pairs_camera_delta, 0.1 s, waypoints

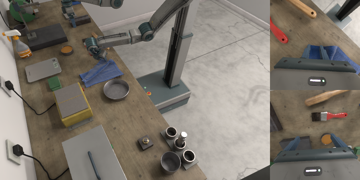R -456 -499 1318, 0 62 79, 42 71 -56, 110. L -232 -227 1309, 17 26 95, 92 31 -24, 31. Camera 910, 0 -62 -79

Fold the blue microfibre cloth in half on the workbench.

R: position x=+0 y=+0 z=+0 rotation rx=+0.0 ry=+0.0 rz=+0.0 | L: position x=+3 y=+6 z=+6 rotation rx=+0.0 ry=+0.3 rz=+0.4 grip=-7
